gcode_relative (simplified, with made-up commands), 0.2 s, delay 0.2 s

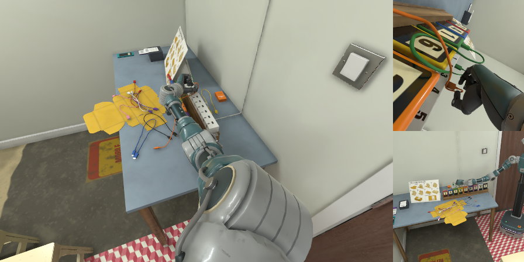R 436 -793 996, -58 -77 -25, 80 -60 -1, 7, tips 18 31 106, 18 64 107, 7 43 72, -10 40 64, -21 39 59. Base. Head -64 47. Camera 88 -78 1514, 29 -61 -73, -90 -43 0

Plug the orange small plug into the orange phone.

G91 G1 X7.3 Y12.6 Z11.6 A0.2 B-0.3 C-0.5 S7.4
